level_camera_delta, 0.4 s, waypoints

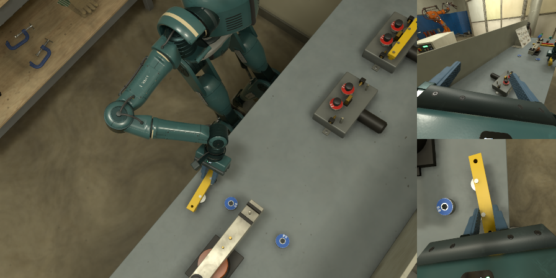R -150 1396 403, -23 90 -37, -86 -1 51, 28. L 435 1063 958, 8 16 -98, -94 34 -2, 110. Base. Camera 1438, -10 93 36, 99 11 0

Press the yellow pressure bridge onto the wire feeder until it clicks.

R561466523500457500472 L500500501
